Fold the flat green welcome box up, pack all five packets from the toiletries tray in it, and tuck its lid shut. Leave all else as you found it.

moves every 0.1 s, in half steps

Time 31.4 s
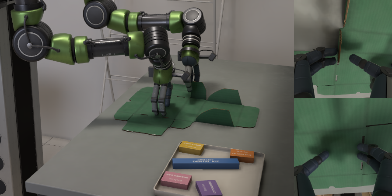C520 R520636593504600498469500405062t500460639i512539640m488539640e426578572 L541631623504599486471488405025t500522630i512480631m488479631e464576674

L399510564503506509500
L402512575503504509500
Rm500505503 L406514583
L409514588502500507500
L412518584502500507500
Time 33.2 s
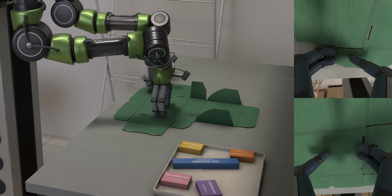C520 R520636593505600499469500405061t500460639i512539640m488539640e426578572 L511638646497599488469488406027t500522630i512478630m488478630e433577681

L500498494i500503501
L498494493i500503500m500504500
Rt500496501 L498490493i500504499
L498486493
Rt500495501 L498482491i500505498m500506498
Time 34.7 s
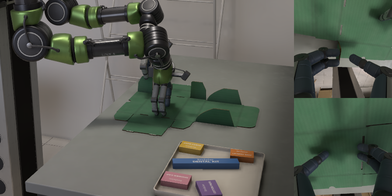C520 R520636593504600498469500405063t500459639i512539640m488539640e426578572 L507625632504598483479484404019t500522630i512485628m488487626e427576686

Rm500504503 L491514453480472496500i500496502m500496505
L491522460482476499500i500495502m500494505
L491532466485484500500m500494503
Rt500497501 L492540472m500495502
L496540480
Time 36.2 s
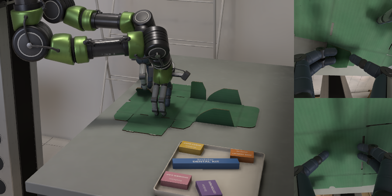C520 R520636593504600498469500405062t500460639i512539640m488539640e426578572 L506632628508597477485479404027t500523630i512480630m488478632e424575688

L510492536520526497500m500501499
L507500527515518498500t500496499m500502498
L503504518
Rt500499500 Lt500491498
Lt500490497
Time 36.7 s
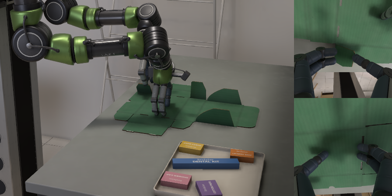C520 R520636592504600499469500405063t500458639i512539640m488538640e426578572 L507629632507599484473487405031t500528631i512480630m488479631e427576686

Lt500489497
Rm500505502 Lt500488497
Rt500500501 L500514508t500488498
Rm500506503 Lt500489498
Lt500490499
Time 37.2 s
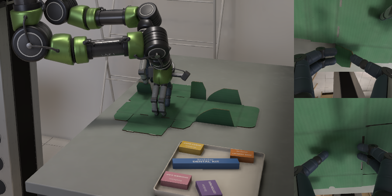C520 R520636592505600499469500405063t500459639i512539640m488539639e426578572 L507628632507598484473487405026t500523628i512480630m488479631e427576686

R499514498t500505494i500496494m500498496 L502516509t500496500i500494500m500495500
R501492484502500499500t500513491i500488491m500489492 L515516505t500507504i500486503m500487503
R509468463507500498500t500513491i500488492m500488492 L532516499t500511510i500486507m500486507
R531460432511500497500t500511495i500490496m500489495 L545502488t500514511
R548478404516498496500t500508498i500494499m500492498 L547494483t500513507i500492506m500492506
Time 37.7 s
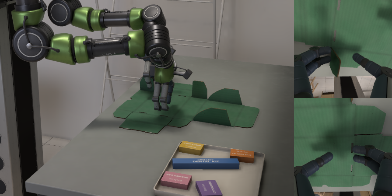C520 R522632587505600502470504405038t500472630i512526631m488527631e427578572 L512630632507599485473487404049t500532637i512466636m488466637e431577685

R549504385516500501500i500495500m500494499 L544494478
R539520382514500502500t500503499i500498499m500497499 L541494475504500499500t500505500
R522534406510500503500t500509495i500492497m500493497 L536494469506502500500i500499501
R510542438t500503499i500498499m500498499 L534492464510504501500
R500532471t500507497i500495498m500495498 L529492461512504502500
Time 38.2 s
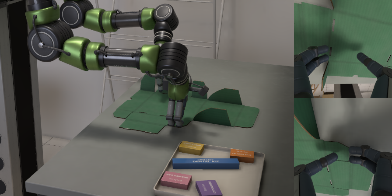C520 R530637565504599512470513406020t500481627i512519629m488519629e439576566 L521629626506599489472491404062t500540639i512461640m488461640e443578681

R499516489t500497503i500502502m500502502 L529492461513504500500
L527492460513502500500
L526498462512502502500
R498500501499500502500m500502501 L519524472508502500500
R498502501 L508552486
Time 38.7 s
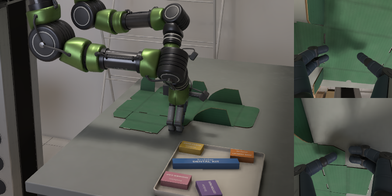C520 R530639564504599512470512406023t500479629i512520630m488519630e440576566 L528629617505600498470500405062t500540639i512461640m488461640e454578675

R499502502 L501560498
R498504506i500502501m500502501 L498548501
R501502511t500499500 L499526502
R503502518
L499520504
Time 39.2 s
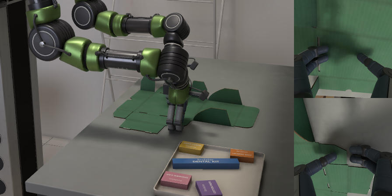C520 R530638565504599512470512405025t500478629i512521631m488521631e441576566 L528636617505600498470500405062t500540638i512461640m488460639e455578675

Lm500501502
hold
R501502502
hold
Lm500501503
R501500502
R503496505m500500501
R503492505 Lm500501503
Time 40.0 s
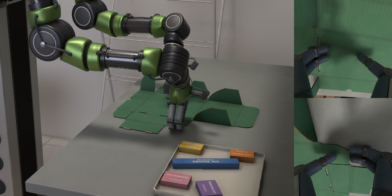C520 R530638566503599512470512405026t500478629i512521631m488521631e441576566 L528636617505600498470500405062t500540638i512461640m488461639e455578675

R503488505i500499500m500499500 Lt500500501
R501484504 L499520502500500500500t500500502
R501482504m500499499 Lm500501504
R502476507
R505470512
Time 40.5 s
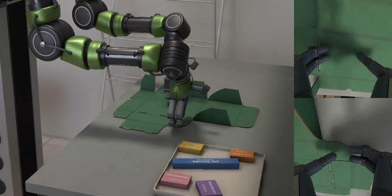C520 R531635567504599512470512406025t500478629i512521631m488520631e441576566 L528636617505600499470500405062t500540639i512461640m488461640e455578675

R507466519 Lt500501501
R510464524
R511466533499500496500
R513470539498498491500
R513476548501488490500
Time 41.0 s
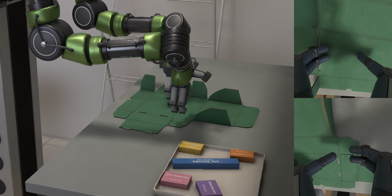C520 R532627573506599511470512405025t500478629i512521631m488520631e440576568 L528636617505600499470500405062t500540639i512461640m488461640e455578675

R514482552503476489500
R515490555508468488500 Lm500501502
R514502556510466488500
R514512552511470493500
R512524545509476497500
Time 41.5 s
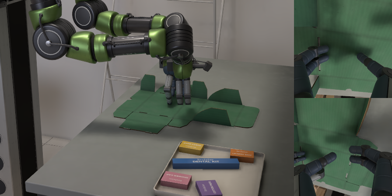C520 R535625584511598517490518402025t500478629i512521631m488520631e443576569 L528636617505600499470500405062t500540639i512461640m488461640e455578675

R509532534509484498500
R507538527 Lt500501500
R505540518504498499500
R505538512
R505534506
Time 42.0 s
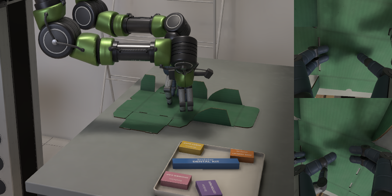C520 R537632591510597523499523403025t500478629i512521631m488520631e446575569 L528636617505600499470500405062t500540639i512461640m488461640e455578675

R501528502
R502520501 Lm500500503
R501508498
R498484491498504499500
R497462482494510500500m500501501
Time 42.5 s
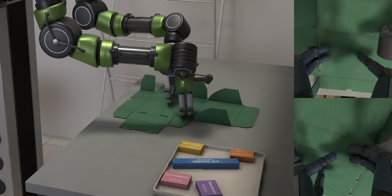C520 R537636591511597523499523403025t500478629i512521631m488520630e446575569 L528636617505600499470501405062t500540638i512461640m488461640e455578675

R495450469491520502500 Lt500500501
R491454460489526501500
R488468448487530502500
R489484447487528502500
R493494460489520503500
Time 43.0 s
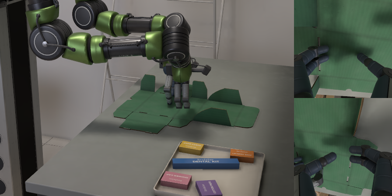C520 R535628582513598512480515403025t500478629i512521631m488520631e439576569 L528636617505600499470501405062t500540639i512461640m488461640e455578675

R496500480 Lt500501502
hold
hold
Lt500501501m500500502
hold
hold
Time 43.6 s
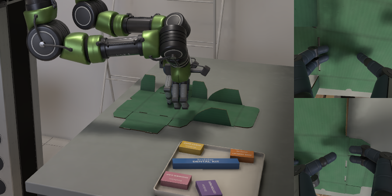C520 R534627579513599509476512404025t500478629i512521631m488520631e438577569 L528636617505600499470500405062t500540639i512461640m488461640e455578675

R504502499
R507504498
hold
hold
hold
R497500495501502502500
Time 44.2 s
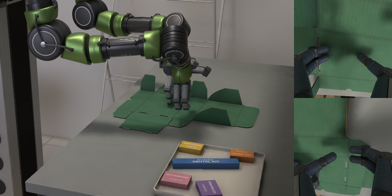C520 R535628579513599509476512404025t500478629i512521631m488520631e439576569 L528636617505600499470500405062t500540639i512461640m488461640e455578675

R484494470505512510500
R471492443507520519500 Lt500501500
R468512432506520516500
R475536443503512511500 Lt500501500
R489548474
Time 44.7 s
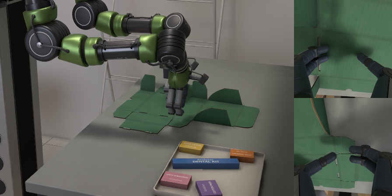C520 R530630569505599512465513407025t500478629i512521631m488520631e438577568 L528636617505600499470500405062t500540639i512461640m488461640e455578675

R504538507
R514512531 L499520504
R517486543
R519468549 Lm500500503
R519466554 Lt500501501
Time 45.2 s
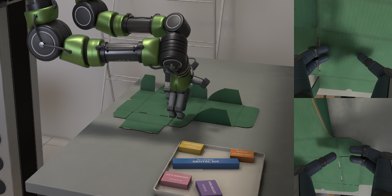C520 R532631574504599511464512407025t500478629i512521631m488520631e439576568 L528636617505600499470501405062t500540638i512461640m488461639e455578675

R522474559
R524484559502498499500 Lt500501502
R517494549504488495500
R509498534507478492500
R503500524508472488500 Lm500499503
